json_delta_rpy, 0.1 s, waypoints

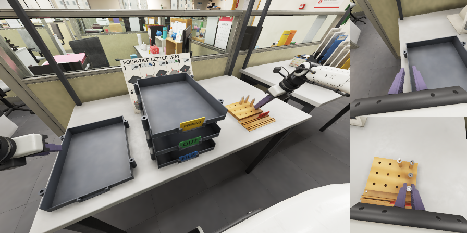R 503 -687 45, 39 1 -92, 3 -100 0, 14. L 542 299 79, 59 2 -81, 3 -100 0, 28. Base. Head -21 41. Camera 149 -30 457, 70 -27 -66, -36 -93 0

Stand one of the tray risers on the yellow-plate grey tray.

{"right": {"position": {"x": 0.7, "y": 7.2, "z": 20.0}, "grip": 0.00}, "left": {"position": {"x": -0.1, "y": -0.2, "z": 0.1}}, "base": {"forward": 0.3, "left": 0.2, "turn_left": 0.0}, "head": {"pan": -0.1, "tilt": 0.0}}
